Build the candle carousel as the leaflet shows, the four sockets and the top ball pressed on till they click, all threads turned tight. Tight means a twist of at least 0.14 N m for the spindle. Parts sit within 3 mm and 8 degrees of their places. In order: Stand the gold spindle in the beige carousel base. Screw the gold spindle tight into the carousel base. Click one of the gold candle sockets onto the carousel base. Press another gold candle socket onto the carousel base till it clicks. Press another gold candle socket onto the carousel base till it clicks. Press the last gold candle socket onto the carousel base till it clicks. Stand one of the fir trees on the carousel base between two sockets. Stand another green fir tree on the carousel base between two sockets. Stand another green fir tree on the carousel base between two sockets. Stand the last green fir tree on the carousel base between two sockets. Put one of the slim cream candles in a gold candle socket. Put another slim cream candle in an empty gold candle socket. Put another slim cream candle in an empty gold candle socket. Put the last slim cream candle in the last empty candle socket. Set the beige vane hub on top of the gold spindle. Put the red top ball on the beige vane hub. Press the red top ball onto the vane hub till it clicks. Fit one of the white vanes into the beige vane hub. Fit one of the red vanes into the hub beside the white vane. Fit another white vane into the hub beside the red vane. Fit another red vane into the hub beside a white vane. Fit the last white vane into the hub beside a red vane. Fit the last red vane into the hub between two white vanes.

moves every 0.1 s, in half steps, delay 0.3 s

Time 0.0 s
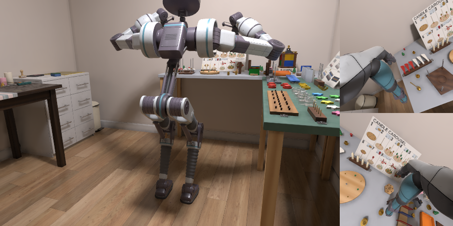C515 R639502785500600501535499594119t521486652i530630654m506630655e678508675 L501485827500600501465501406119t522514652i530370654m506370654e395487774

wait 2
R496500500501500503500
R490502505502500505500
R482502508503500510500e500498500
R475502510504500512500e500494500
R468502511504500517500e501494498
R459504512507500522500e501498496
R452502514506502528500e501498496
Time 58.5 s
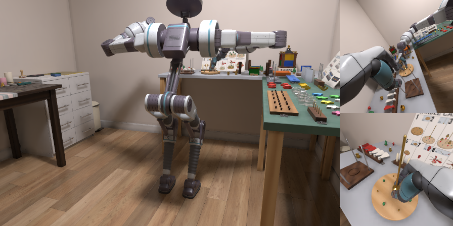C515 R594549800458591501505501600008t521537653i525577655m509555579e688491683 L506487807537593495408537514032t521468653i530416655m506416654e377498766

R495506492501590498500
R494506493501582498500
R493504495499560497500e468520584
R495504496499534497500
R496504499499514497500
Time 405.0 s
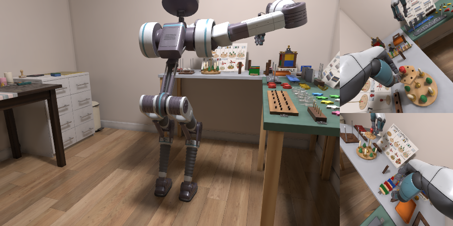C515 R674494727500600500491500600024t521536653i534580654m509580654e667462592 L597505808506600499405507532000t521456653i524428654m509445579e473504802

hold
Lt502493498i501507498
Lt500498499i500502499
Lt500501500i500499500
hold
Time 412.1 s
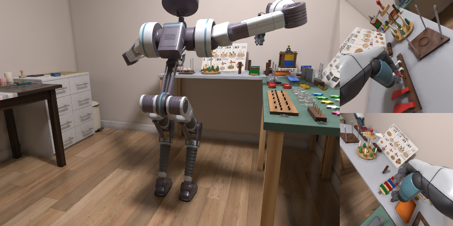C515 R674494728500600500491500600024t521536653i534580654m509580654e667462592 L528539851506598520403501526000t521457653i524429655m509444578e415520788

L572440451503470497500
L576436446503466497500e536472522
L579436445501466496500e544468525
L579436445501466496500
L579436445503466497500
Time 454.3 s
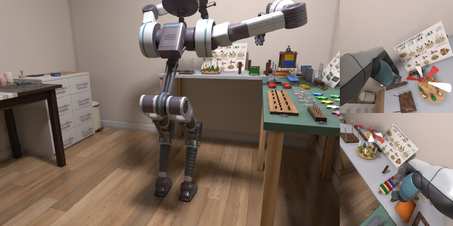C515 R674494727500600500491500600024t521536653i534580654m509580654e667463592 L580462803497600506484506401000t522457653i524430656m509444578e464430789

L504592500500470500500
L506582502502476501500
L508568501502482501500
L509556499499488502500
L509542499e520514503
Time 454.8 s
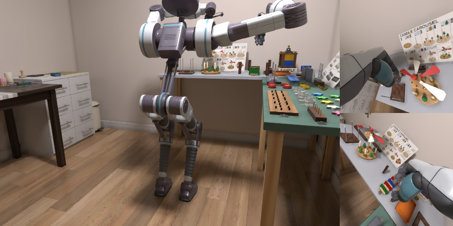C515 R674494727500600500491500600024t521536653i534580654m509580654e667462592 L584482800496600506516507402000t522457653i524430656m509444578e477432789

L508532501
L506524502
L504518500
hold
L502502501
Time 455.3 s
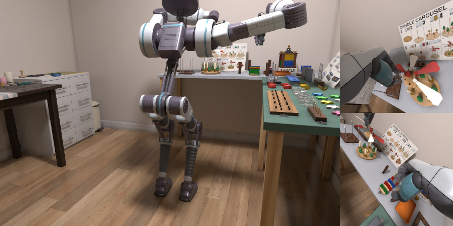C515 R674494727500600500491500600024t521536653i534580654m509580654e667462592 L586496800494600506525507403000t522457653i524430656m509444578e483437791

hold
L500500500
hold
L500504500501500498500
L498506499501502496500
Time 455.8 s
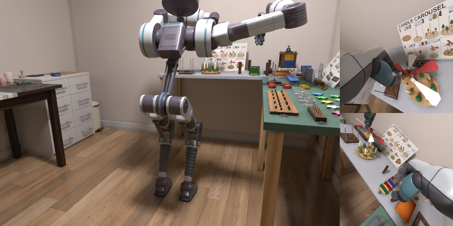C515 R674494727500600500491500600024t521536653i534580654m509580654e667462592 L587498800494600506525507403000t522457653i524430656m509444578e484439791

L499508497501502496500
L499508497501502496500
L498508499501502496500
L498508499
L498506499
L500506500
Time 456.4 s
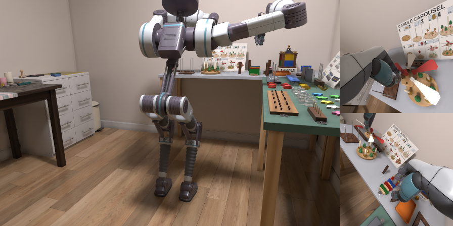C515 R674494727500600500491500600024t521536653i534580654m509580654e667462592 L586500800497600507524507403000t522457653i524430656m509444578e483440792

L500506500
L500506500
L500506500
L500506500
L500506500
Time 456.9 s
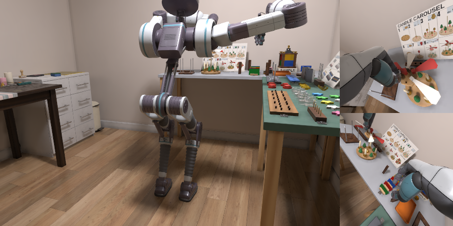C515 R674494727500600500491500600024t521536653i534580654m509580654e667462592 L586501800498600507524507403000t522457653i524430656m509444578e482441792

L500508500
L500510500
L500510500t502490497i502512495
L500508500
L501508498
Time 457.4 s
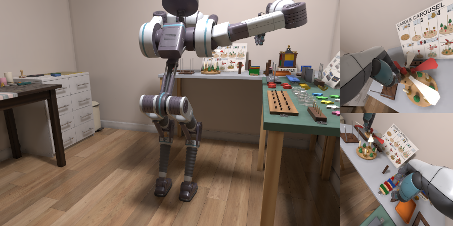C515 R674494727500600500491500600024t521536653i534580654m509580654e667462592 L586503800498600507524507403000t522457653i524430656m509444578e482441793

hold
hold
hold
L499500502501502498500
L501500503501506498500
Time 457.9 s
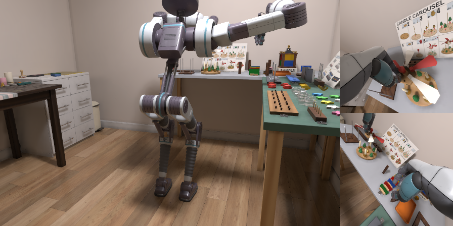C515 R674494727500600500491500600024t521536653i534580654m509580654e667462592 L586505799498600507524507403000t522457653i524430655m509444578e482443793

L500500504500510500500
L499500504500514500500e485496501
L499500504500518500500
L500500506500522500500
L499502508500526500500
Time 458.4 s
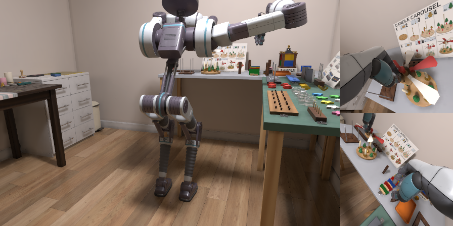C515 R674494727500600500491500600024t521536653i534580654m509580654e667462592 L586505800499600507519507402000t521457653i524430655m509444578e481443793

L499500508499530497500
L500500511499534497500e457506505
L500500511501536498500
L502498511500538500500
L503500510500538500500
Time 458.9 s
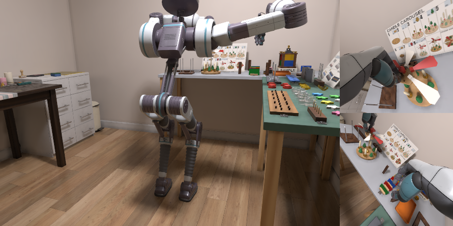C515 R674494727500600500491500600024t521536653i534580654m509580654e667462592 L586505802500600507497507400000t521457653i524430655m509444578e474444795

L503500510499538497500
L503500510499540497500e455520506
L503500510499538497500e457520505
L505500510501536498500e464522505
L505500508499534497500e466520504
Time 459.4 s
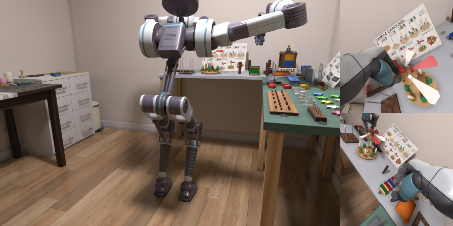C515 R674494727500600500491500600024t521536653i534580654m509580654e667462592 L587505804502600507464507407000t521457653i524430655m509444578e463447796

L505500508499532497500
L504500506498530499500
L504500506500526500500
L504498506501520498500
L503500503499516497500
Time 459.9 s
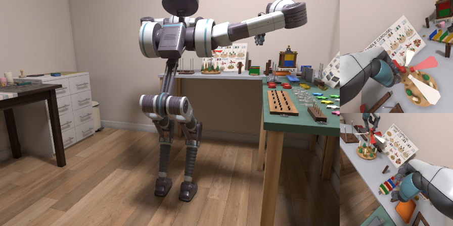C515 R674494727500600500491500600024t521536653i534580654m509580654e667462592 L589505806504600506437508423000t522457653i524430655m509444578e455452798

L504500501498512499500
Lt501492498i501508498
L502502501500502500500t500497499i500503499
Lt500501500i500500499
Li500500499
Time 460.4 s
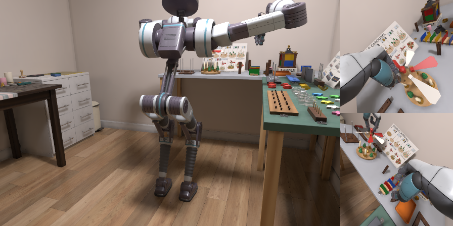C515 R674494727500600500491500600024t521536653i534580654m509580654e667462592 L589505807505600505426507433000t522457653i524430655m509444578e451455798

Lt500501500i500499500
hold
Lt501503500i500497500
Lt501504500i500496500
L500498500i499497500
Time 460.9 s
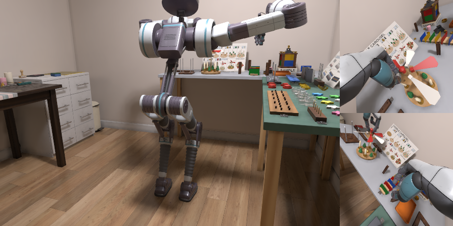C515 R674494727500600500491500600024t521536653i534580654m509580654e667462592 L590505807505600505426508434003t521459653i524428655m509444578e451456798

L497492501t500502500
L497484503i500499500m500500501
L496476505i500497500m500500502
L496470505t500499500m500501509e496482494
L495464507500502500500m500501506e492478493
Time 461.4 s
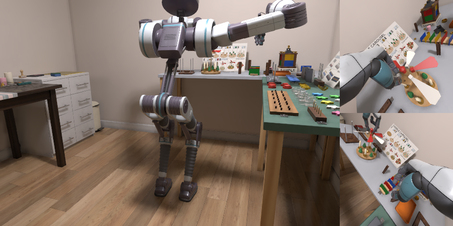C515 R674494727500600500491500600024t521536653i534580654m509580654e667463592 L589504807505600505426508434008t522463653i524425655m509444578e451456798

L490462509m500501509
L478462517500504500500m500500507
L467470526500508500500m500500506
L452478537500514500500
L436486544497518501500e436518493
